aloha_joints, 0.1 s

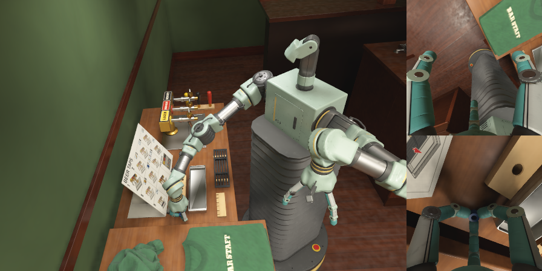R joints 66 8 -90 40 -128 85 38, 604 -124 0, -3 -2 -100, -87 50 2, 14, tips 0 -16 132, 13 7 132, -12 6 132. L joints 128 71 -94 120 -118 143 -34, 334 360 450, 0 0 -100, 84 -54 0, 142, tips 0 82 147, 71 -41 147, -71 -41 147. Torso joints 422. Base. Camera 849 687 1204, -35 -68 -65, -86 51 -8
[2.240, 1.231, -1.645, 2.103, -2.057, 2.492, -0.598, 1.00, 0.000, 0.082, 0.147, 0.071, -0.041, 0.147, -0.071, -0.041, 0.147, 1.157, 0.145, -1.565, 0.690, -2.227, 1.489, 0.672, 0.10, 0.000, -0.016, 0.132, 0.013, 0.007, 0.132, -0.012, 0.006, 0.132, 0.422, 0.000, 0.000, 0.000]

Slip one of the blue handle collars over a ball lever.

[2.240, 1.231, -1.645, 2.103, -2.057, 2.492, -0.598, 1.00, 0.000, 0.082, 0.147, 0.071, -0.041, 0.147, -0.071, -0.041, 0.147, 1.174, 0.166, -1.570, 0.740, -2.231, 1.511, 0.691, 0.00, 0.000, -0.012, 0.130, 0.007, 0.004, 0.128, -0.006, 0.003, 0.128, 0.422, 0.000, 0.000, 0.000]
